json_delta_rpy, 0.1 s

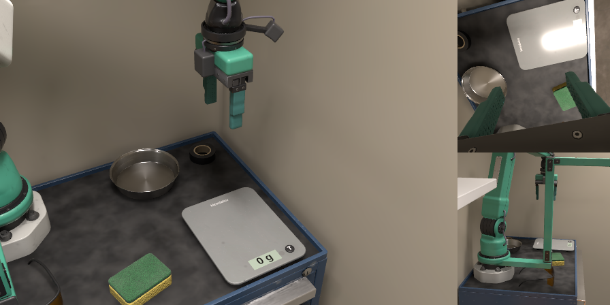R 387 -183 276, 0 0 -100, 0 -100 0, 78. Camera 18 -846 752, 40 69 -60, 87 -49 1

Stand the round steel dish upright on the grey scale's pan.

{"arm": {"position": {"x": -9.0, "y": 13.8, "z": -13.2}, "grip": 0.44}}
